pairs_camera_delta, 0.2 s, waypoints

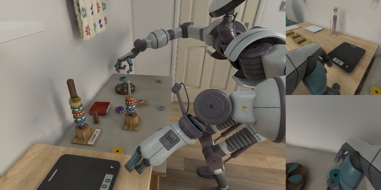R -154 -181 1387, -7 100 2, -98 -8 20, 36, tips 23 19 142, 23 97 143, 9 54 93. L -1 187 517, -33 58 74, 69 -38 61, 36, tips 23 -19 141, 23 -97 143, 8 -54 93. Camera 605, -2 -86 -50

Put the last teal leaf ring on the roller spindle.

R: position x=-3 y=+16 z=+29 rotation rx=+0.0 ry=+0.2 rz=+0.4 grip=+1 thumb thumb_x=-1 thumb_y=+0 thumb_z=-1 index index_x=+0 index_y=+0 index_z=+0 middle middle_x=+0 middle_y=+0 middle_z=+0 | L: position x=+0 y=+1 z=+0 grip=+1 thumb thumb_x=-1 thumb_y=+0 thumb_z=+0 index index_x=+0 index_y=-1 index_z=+1 middle middle_x=+0 middle_y=-1 middle_z=+0
